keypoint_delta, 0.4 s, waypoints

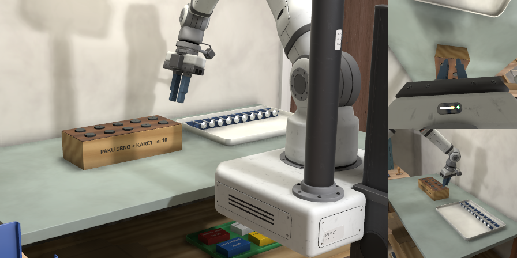R -46 377 1736, -22 94 -25, 75 0 -66, 18. Base. Camera 506, 0 26 97, 100 0 0

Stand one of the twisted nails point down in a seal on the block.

R533509519472490528445490509 B500500500
